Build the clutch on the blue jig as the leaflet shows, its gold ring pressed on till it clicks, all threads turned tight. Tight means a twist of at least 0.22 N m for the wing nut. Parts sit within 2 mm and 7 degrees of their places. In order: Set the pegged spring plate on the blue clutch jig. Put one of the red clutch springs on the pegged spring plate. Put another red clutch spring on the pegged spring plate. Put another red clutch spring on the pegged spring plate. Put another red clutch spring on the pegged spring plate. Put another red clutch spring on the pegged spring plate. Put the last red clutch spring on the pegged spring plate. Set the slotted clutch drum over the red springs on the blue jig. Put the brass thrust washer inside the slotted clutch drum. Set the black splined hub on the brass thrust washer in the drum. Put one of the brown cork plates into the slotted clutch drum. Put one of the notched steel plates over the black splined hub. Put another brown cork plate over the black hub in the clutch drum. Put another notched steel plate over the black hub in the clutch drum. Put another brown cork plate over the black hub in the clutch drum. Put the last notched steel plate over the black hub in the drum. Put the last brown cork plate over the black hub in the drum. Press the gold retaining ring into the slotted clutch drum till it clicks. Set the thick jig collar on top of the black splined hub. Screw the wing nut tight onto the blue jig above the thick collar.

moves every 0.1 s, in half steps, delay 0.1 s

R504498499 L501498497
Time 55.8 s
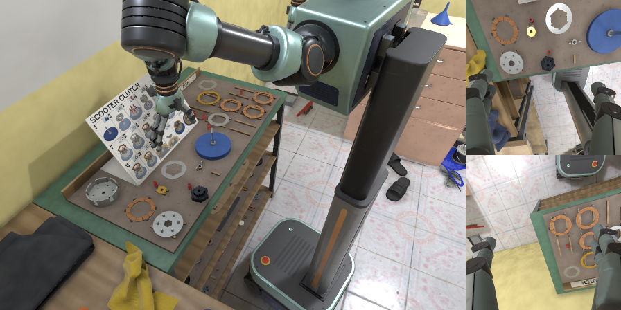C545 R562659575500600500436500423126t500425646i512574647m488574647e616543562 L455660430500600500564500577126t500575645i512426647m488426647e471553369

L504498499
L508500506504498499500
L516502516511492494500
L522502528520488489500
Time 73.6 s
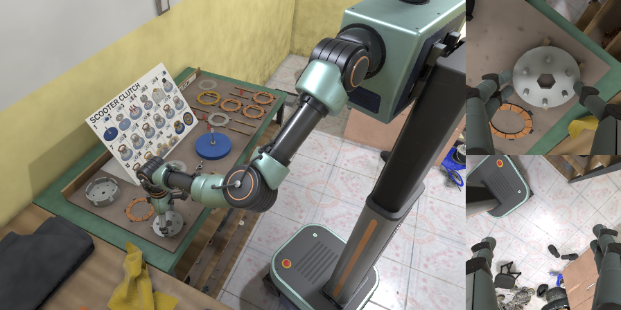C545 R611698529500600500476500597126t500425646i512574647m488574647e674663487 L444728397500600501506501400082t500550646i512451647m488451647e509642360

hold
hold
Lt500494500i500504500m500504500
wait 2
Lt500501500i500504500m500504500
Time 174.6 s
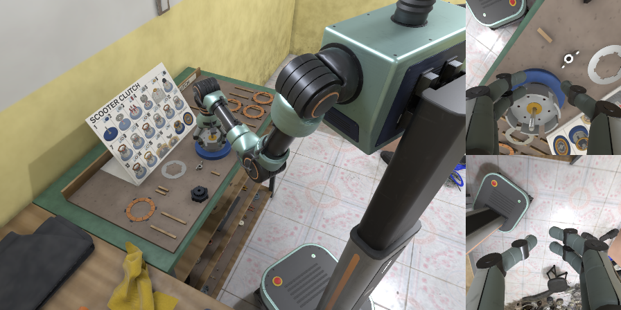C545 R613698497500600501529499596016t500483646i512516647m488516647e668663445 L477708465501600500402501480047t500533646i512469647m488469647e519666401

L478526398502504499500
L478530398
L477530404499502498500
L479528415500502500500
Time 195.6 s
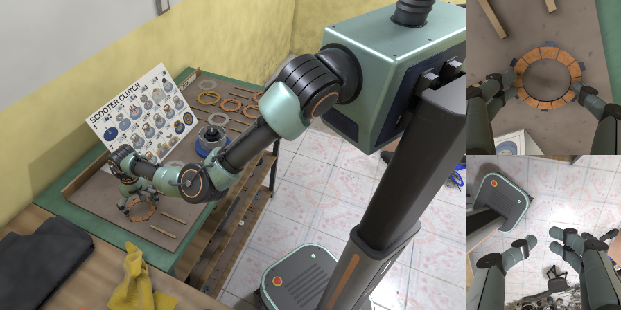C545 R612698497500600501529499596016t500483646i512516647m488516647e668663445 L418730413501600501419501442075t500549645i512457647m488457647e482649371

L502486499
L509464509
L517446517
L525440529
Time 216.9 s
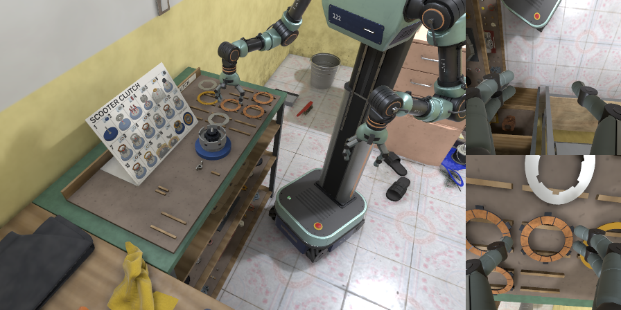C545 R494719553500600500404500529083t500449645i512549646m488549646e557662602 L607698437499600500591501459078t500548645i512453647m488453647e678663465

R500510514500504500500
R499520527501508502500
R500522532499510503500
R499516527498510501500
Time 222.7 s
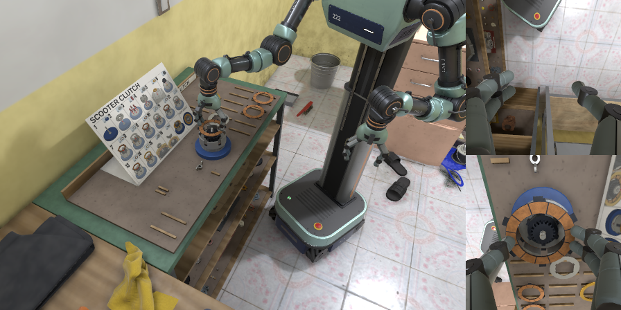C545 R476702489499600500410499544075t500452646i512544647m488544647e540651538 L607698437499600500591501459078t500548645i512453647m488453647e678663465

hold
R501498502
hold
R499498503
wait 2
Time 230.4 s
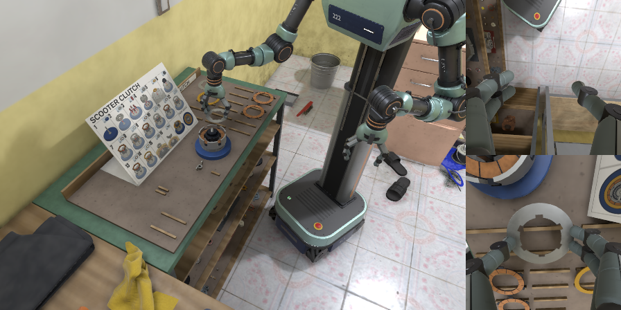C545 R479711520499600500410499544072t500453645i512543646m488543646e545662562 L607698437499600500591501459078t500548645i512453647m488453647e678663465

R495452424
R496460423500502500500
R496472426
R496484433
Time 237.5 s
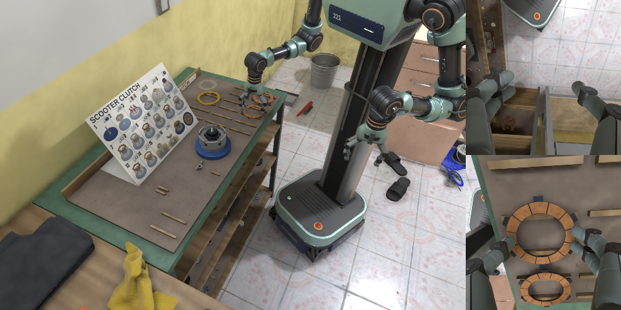C545 R520728548499600500411499545075t500453646i512545647m488545647e583667596 L607698437499600500591501459078t500548645i512453647m488453647e678663465

R491472487
R480462475
R470456460
R463454448
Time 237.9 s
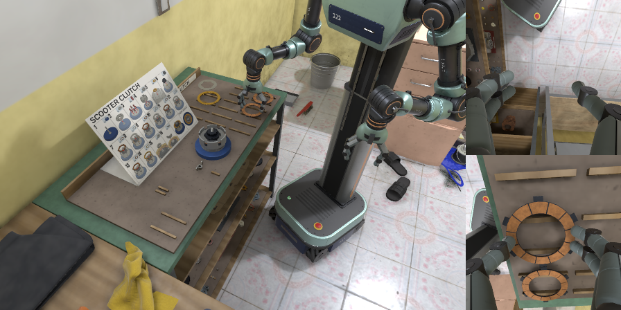C545 R517722544499600500411499545075t500452646i512544647m488545647e579669591 L607698438499600500591501459078t500548645i512453647m488453647e678663465

R453452437
R447454432
R444456427
R444458424
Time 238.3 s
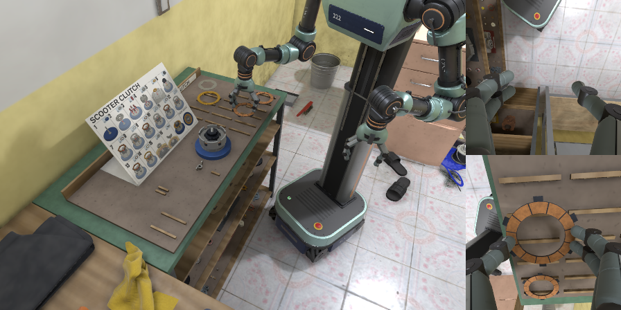C545 R506712530499600501411499545075t500452646i512544647m488545647e568670572 L607698437499600500591501459078t500548645i512453647m488453647e678663465

R443460423
R441464424
R441470424498498501500
R443476425
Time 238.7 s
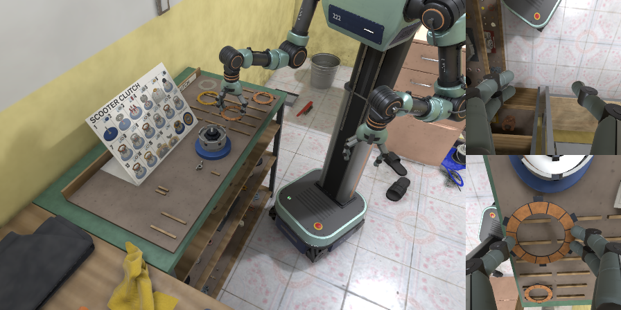C545 R493704513500600501411499545075t500452646i512544647m488545647e555665555 L607698437499600500591501459078t500548645i512453647m488453647e678663465

R448482429
R451486434
R458492444
R465498456
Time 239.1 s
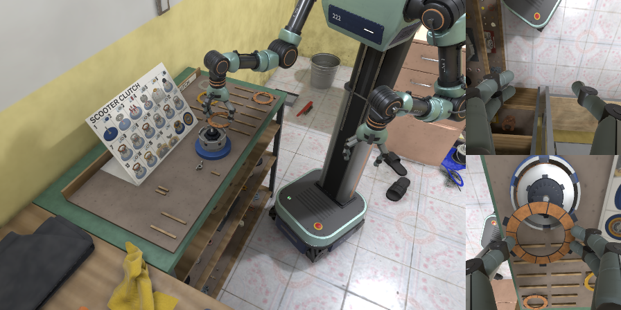C545 R481701497500600500410499544075t500452646i512544647m488544647e544656543 L607698437499600500591501459078t500548645i512453647m488453647e678663465

R476500468
R484500480
R493500490
hold
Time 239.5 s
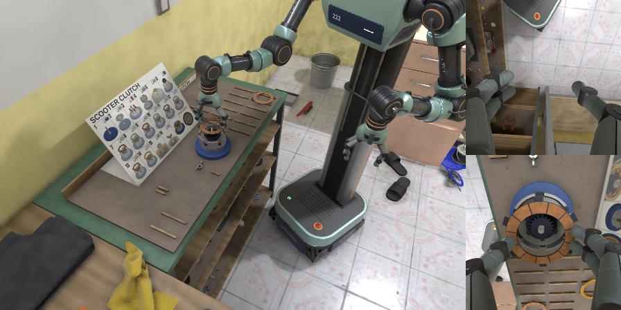C545 R476702490499600500410499544075t500452646i512544647m488544647e539651539 L607698437499600500591501459078t500548645i512453647m488453647e678663465

hold
hold
R499500503
R499506503
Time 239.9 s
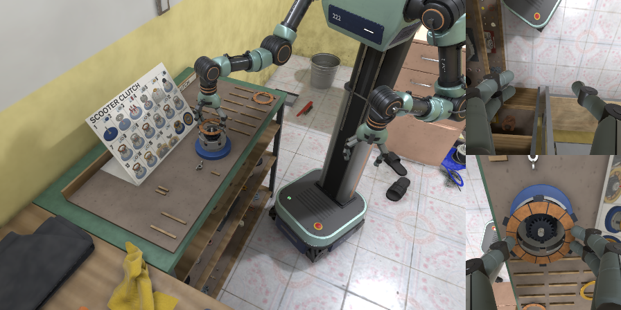C545 R476702490499600500410499544075t500452646i512544647m488544647e540651539 L607698437499600500591501459078t500548645i512453647m488453647e678663465

R502520503
R502532503
R502534503
R501524502
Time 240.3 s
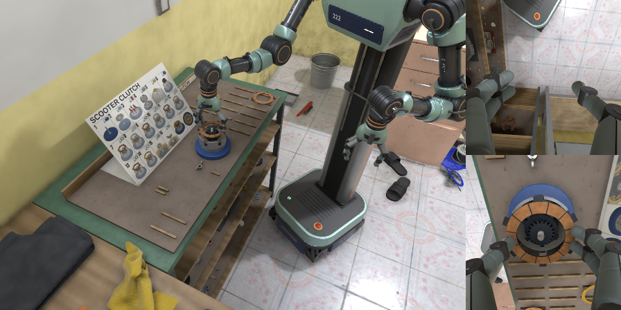C545 R476707490499600500410499544075t500452646i512544647m488544647e540652539 L607698437499600500591501459078t500548645i512453647m488453647e678663465

R501516502
R501508502500500500500
Rt500509500i500494500m500494500
R501496502t500503500i500499500m500499500
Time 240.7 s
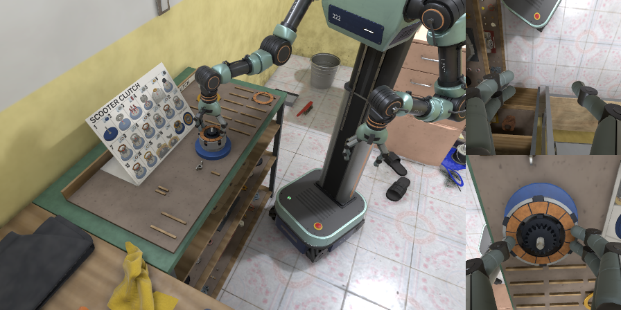C545 R476711490499600500410499544075t500452646i512544647m488545647e540652539 L607698437499600500591501459078t500548645i512453647m488453647e678663465

Rt500498500i500504500m500504500
Rm500504500
Ri500504500
hold
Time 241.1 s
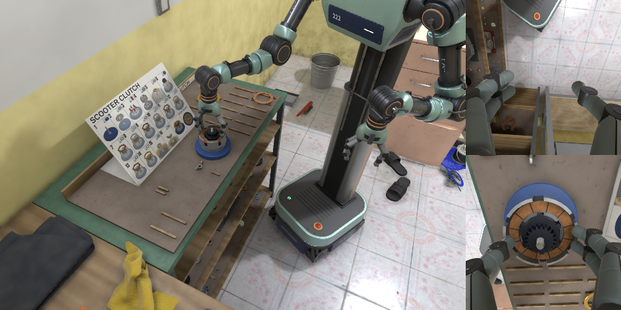C545 R476710490499600500410499544080t500451646i512548647m488548647e540652539 L607698437499600500591501459078t500548645i512453647m488453647e678663465

Ri500501500
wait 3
R502492503
R500488507
R498488523
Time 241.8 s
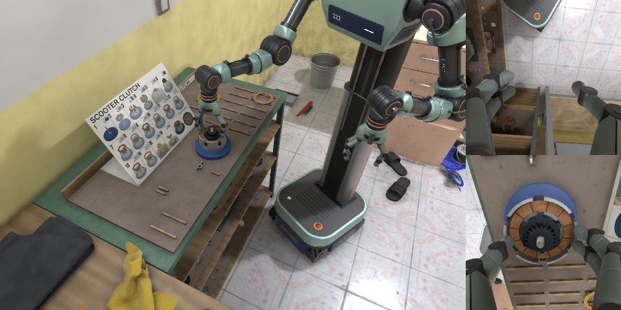C545 R476709491499600500410499544081t500451646i512548647m488548647e540652539 L607698437499600500591501459078t500548645i512453647m488453647e678663465

R496490544t500501500
R493496565t500500499i500499500
R491500583t500500499
R489504594t500499500
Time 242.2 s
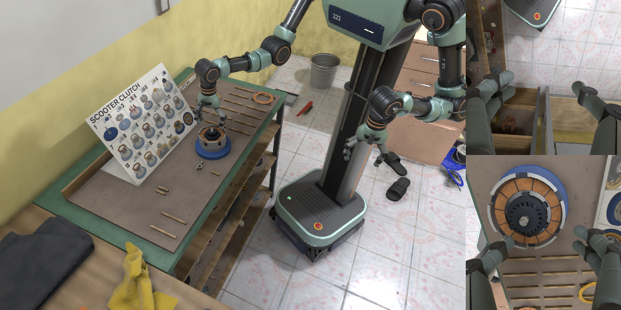C545 R475708501499600500410499544080t500451645i512548647m488548647e540655545 L607698437499600500591501459078t500548645i512453647m488453647e678663465

R488508600t500500501
R488510607
R488512607
R488514604
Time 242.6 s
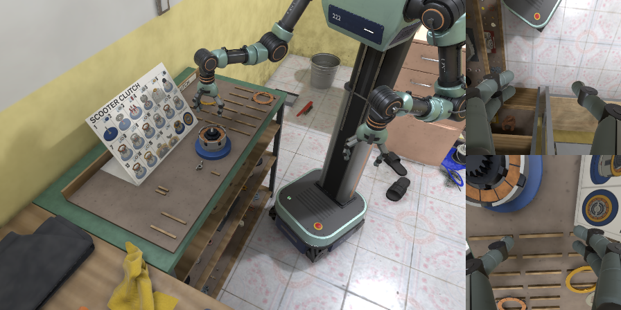C545 R472711526499600500410499544080t500451646i512548647m488548647e540661568 L607698437499600500591501459078t500548645i512453647m488453647e678663465

R488516604
R488516607
R488516604
R488518607
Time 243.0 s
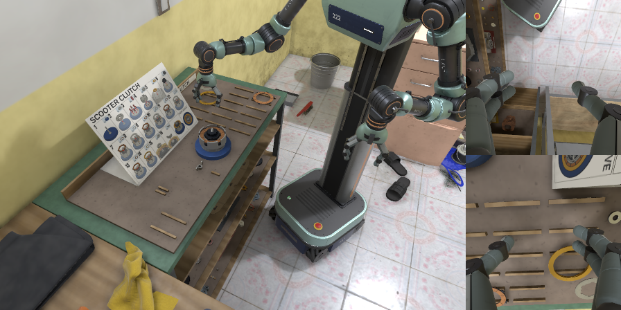C545 R469715549499600500410499544080t500451646i512548647m488548647e539659588 L607698438499600500591501459078t500548645i512453647m488453647e678663465

R488520607
R488520604
R488518604
R488518607
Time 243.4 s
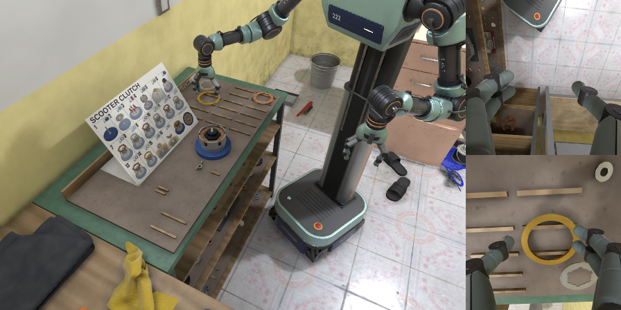C545 R466719572499600500410499544080t500451646i512548647m488548647e538652606 L607698438499600500591501459078t500548645i512453647m488453647e678663465

R488520604
R489520599
R490518593
R491514583
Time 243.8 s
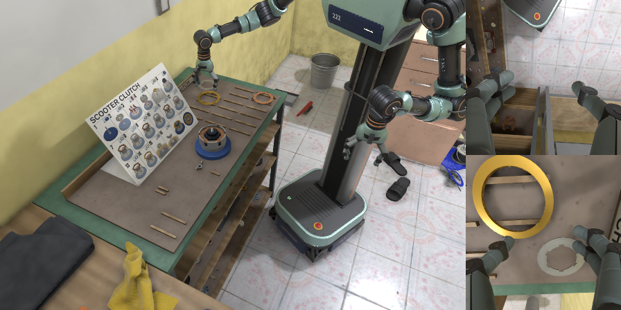C545 R464724594499600500410500544080t500451646i512548647m488548647e537645617 L607698438499600500591501459078t500548645i512453647m488453647e678663465

R493512575
R495508554
R499506534
R501502519
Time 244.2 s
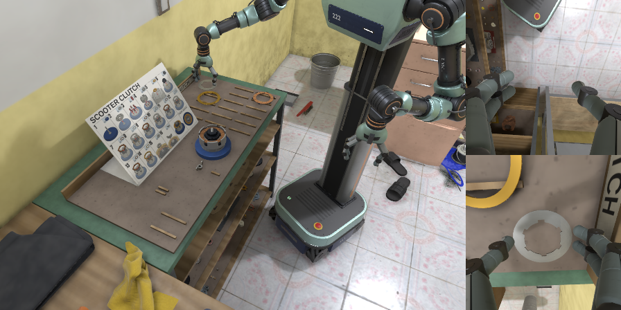C545 R462727607499600500410499544080t500451646i512548647m488548647e536642620 L606698438500600500591501459078t500548645i512453647m488453647e678663465

hold
hold
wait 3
R503496498
R505496497
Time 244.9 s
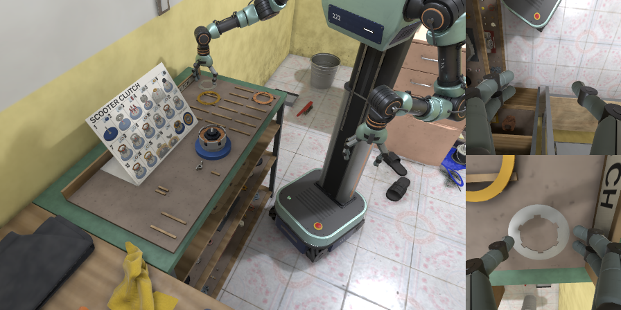C545 R462727607499600500410499544080t500451646i512548647m488548647e536641620 L606698438500600500591501459078t500548645i512453647m488453647e678663465

hold
hold
hold
R504502502
R505506504
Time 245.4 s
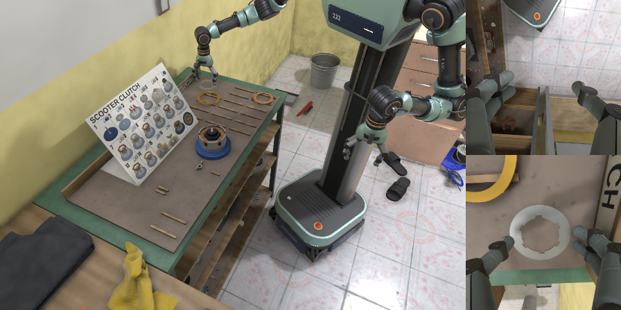C545 R462727607499600500410499544080t500451646i512548647m488548647e537641620 L607698438500600500591501459078t500548645i512453647m488453647e678663465

R507508503
R507508503
R504506502
R503506501
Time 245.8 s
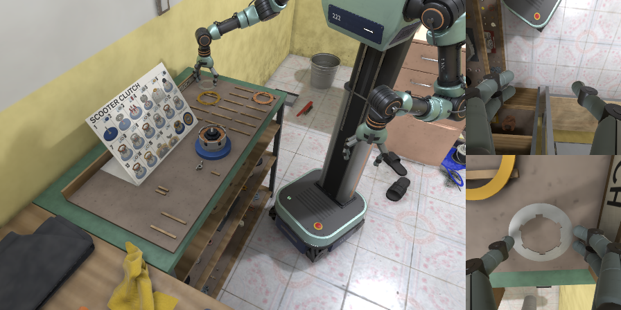C545 R463729608499600500410499544080t500451646i512548647m488548647e537642620 L607698438500600500591501459078t500548645i512453647m488453647e678663465

R502504499
R502504499
hold
Rt500500499
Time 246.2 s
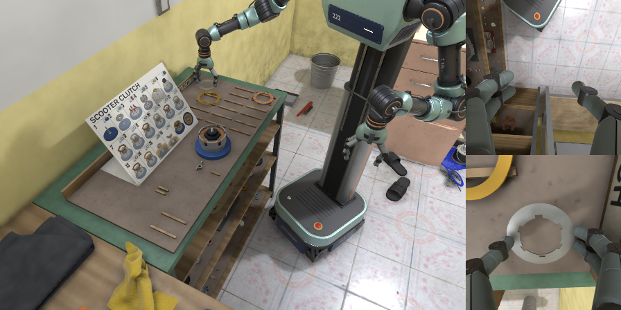C545 R463730608499600500410499544080t500451646i512548647m488548647e537643619 L607698438499600500591501459078t500548645i512453647m488453647e678663465

Rt500504500i500496500m500496500
Rm500495500
Rt500504500i500495500
Rt500503500i500495500m500495500
Rt500503500i500495500m500495500
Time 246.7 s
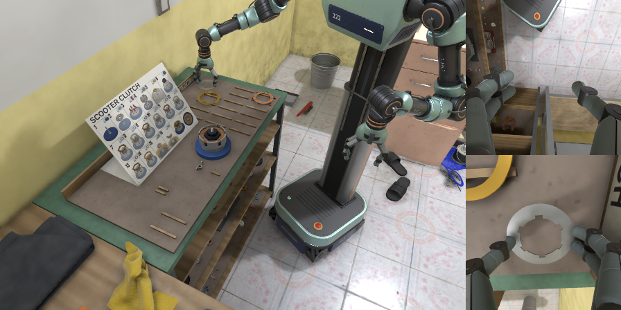C545 R463730608499600500410499544074t500454646i512545647m488545647e537643619 L607698438499600500591501459078t500548645i512453647m488453647e678663465

Rt500503500i500495500m500495500
Rt500499500i500495500m500499500
Rt500502500i500498500m500498500
Rt500507500i500495500m500495500
Rt500512499i500492499m500492499
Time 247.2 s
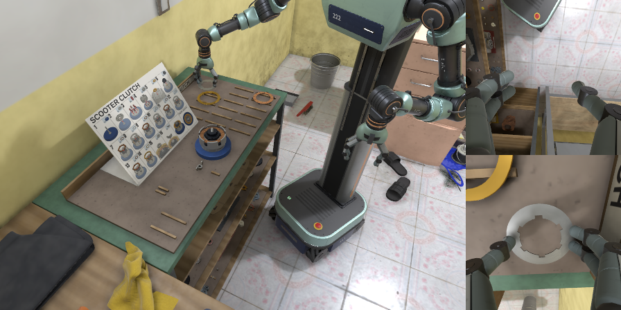C545 R463730608499600500410499544072t500453646i512543647m488543647e537643619 L607698438499600500591501459078t500548645i512453647m488453647e678663465

Rm500491499
Rt500512499
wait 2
R504494502
R504484499
R504462488
R504444473
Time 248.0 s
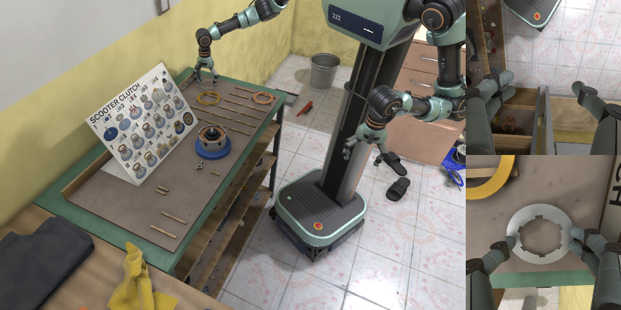C545 R463727607499600500410499544072t500453646i512543647m488543647e537641621 L606698438500600500591501459078t500548645i512453647m488453647e678663465

R508438461
R510442450
R510450440
R509454431
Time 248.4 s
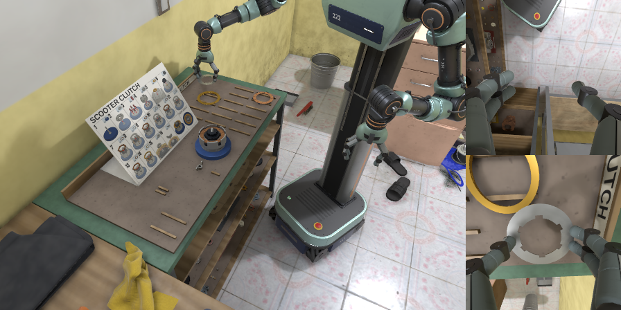C545 R465716598499600501410499544072t500453646i512543647m488543647e537638625 L607698438500600500591501459078t500548645i512453647m488453647e678663465

R511460420
R512466415500502500500
R514468406
R514470406
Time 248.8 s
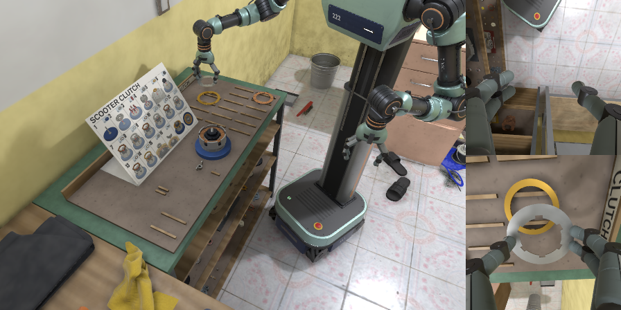C545 R467707578499600500411499545072t500453646i512543647m488543647e536645616 L606698438500600500591501459078t500548645i512453647m488453647e678663465

R513474402
R515478396
R515484396
R516486395
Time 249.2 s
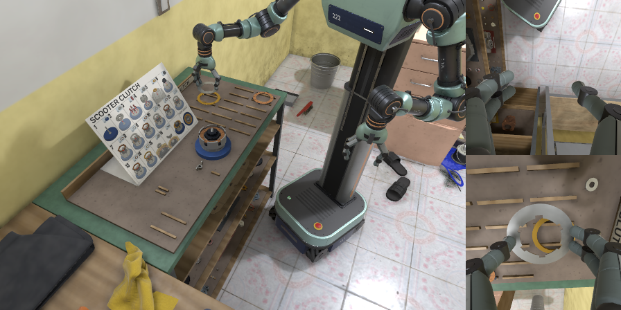C545 R469703555499600500411499545072t500453646i512543647m488543647e536655598 L607698438500600500591501459078t500548645i512453647m488453647e678663465

R516488395
R515490396500502500500
R515492396
R514494399
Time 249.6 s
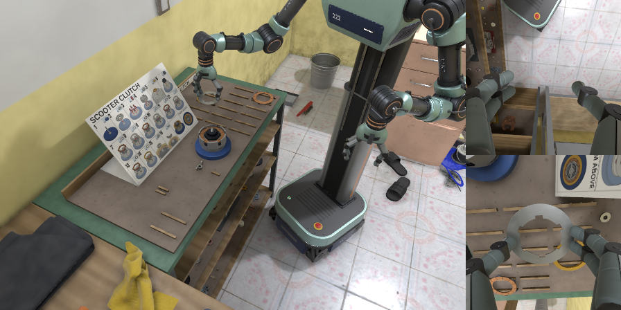C545 R471701535499600500411499546072t500453646i512543647m488543647e537659580 L607698437500600500591501459078t500548645i512453647m488453647e678663465

R515496401
R514498406
R512498410
R512498417
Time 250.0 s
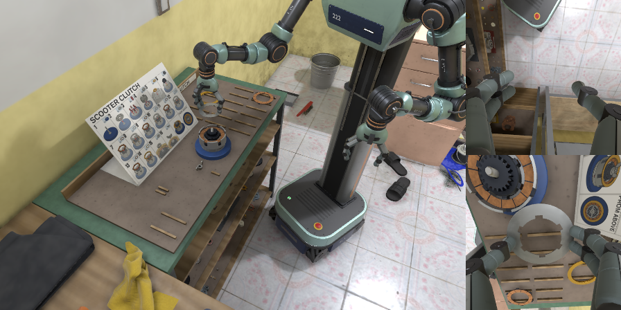C545 R474701511499600501411499546072t500453646i512543647m488543647e539658554 L607698437499600500591501459078t500548645i512453647m488453647e678663465

R512500425
R510500433498502501500
R509500441
R508500454
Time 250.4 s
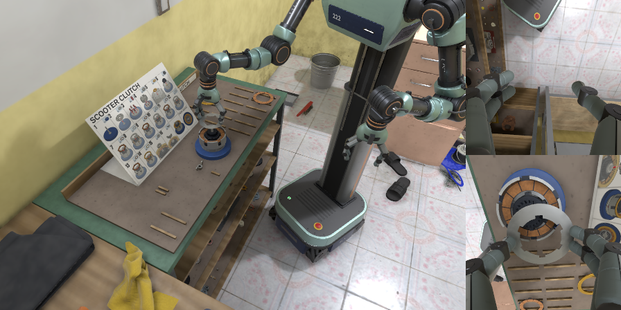C545 R476702496499600500412499547072t500453646i512543647m488543647e540653542 L607698437499600500591501459078t500548645i512453647m488453647e678663465

R505500468
R504500481
R502498492
hold
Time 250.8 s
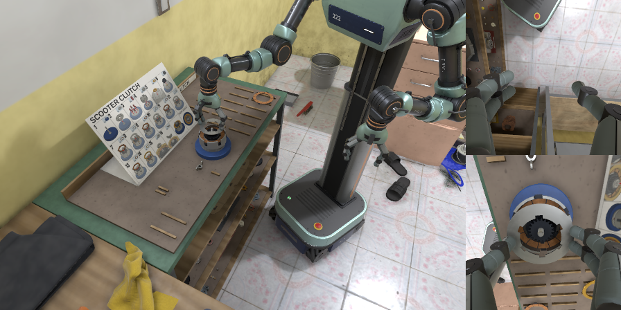C545 R476702490499600500412499547072t500453646i512543647m488543647e540651538 L607698437499600500591501459078t500548645i512453647m488453647e678663465

hold
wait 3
R501498504
R499498506
hold
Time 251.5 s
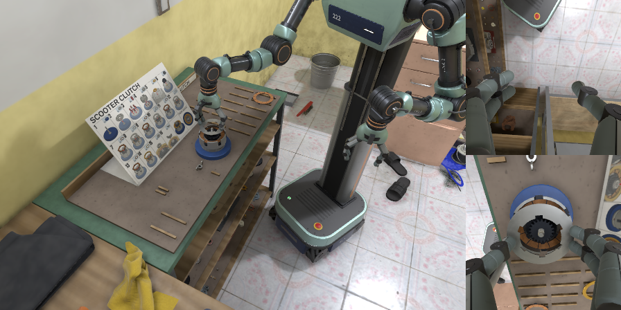C545 R476702490499600500412499547072t500453646i512543647m488543647e540651539 L607698437499600500591501459078t500548645i512453647m488453647e678663465

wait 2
R501500502
R501506502
R501520502
R501534502
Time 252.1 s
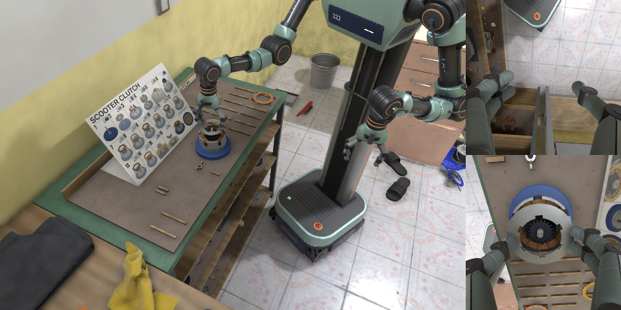C545 R476703490499600500412499547072t500453646i512543647m488543647e540651539 L607698437499600500591501459078t500548645i512453647m488453647e678663465

R501534502
R501524502
R502514503
R502506503
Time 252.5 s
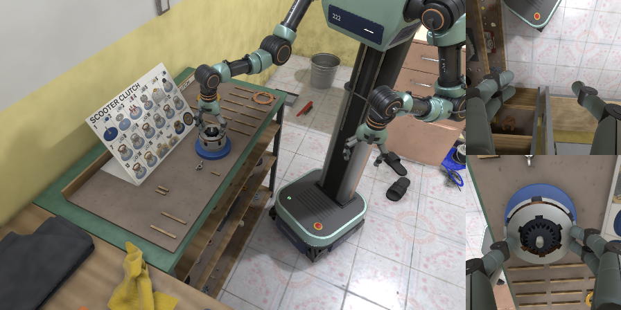C545 R476710490499600500412499547072t500453646i512543647m488543647e540652539 L607698437499600500591501459078t500548645i512453647m488453647e678663465

Rt500509500i500494500m500494500
R501496502t500503500i500500501m500500501
Rt500499500i500504500m500504500
Rt500498500i500504500m500504500
